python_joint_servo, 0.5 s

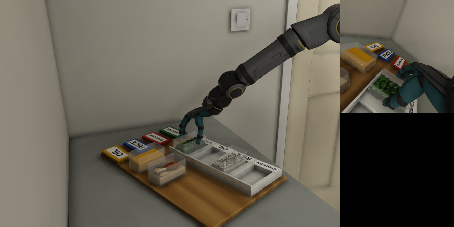R joints 27 48 -7 80 -30 17 77, 570 -332 66, 30 10 -95, 27 -96 -1, 55, tips 13 5 104, 18 72 105, 3 72 105. Torso joints 530. Base. Camera 967 452 467, -37 -87 -34, -91 41 -5
arm.servo_j([0.470, 0.833, -0.115, 1.391, -0.530, 0.298, 1.345])
arm.gripper.move(0.055)
arm.move_thumb(0.013, 0.005, 0.104)
arm.move_index(0.018, 0.072, 0.105)
arm.move_middle(0.003, 0.072, 0.105)
torso.move(0.530)
base.move(0.000, 0.000, 0.000)

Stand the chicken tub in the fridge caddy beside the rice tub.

arm.servo_j([0.466, 0.833, -0.118, 1.391, -0.530, 0.298, 1.348])
arm.gripper.move(0.062)
arm.move_thumb(0.013, 0.002, 0.104)
arm.move_index(0.018, 0.077, 0.105)
arm.move_middle(0.003, 0.076, 0.105)
